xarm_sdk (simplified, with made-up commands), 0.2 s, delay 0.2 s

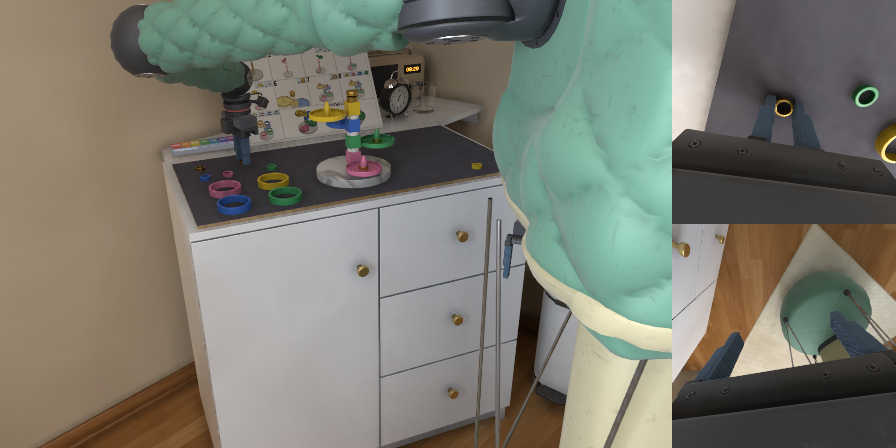R 441 -82 656, -14 10 -98, -56 -83 0, 110. L 894 527 821, 0 0 -100, -88 -47 0, 22. Camera -634 472 1329, 90 -11 -42, -13 -99 -3
right.set_servo_cartesian([441.4, -81.8, 656.3, 180.0, 10.0, -34.0])
right.set_gripper_position(850)
left.set_servo_cartesian([893.8, 526.9, 820.6, 179.9, -0.2, -62.1])
left.set_gripper_position(168)

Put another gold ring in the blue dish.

right.set_servo_cartesian([441.5, -81.7, 656.3, 180.0, 10.0, -34.0])
left.set_servo_cartesian([890.0, 517.0, 847.0, 180.1, -0.2, -60.4])
left.set_gripper_position(130)
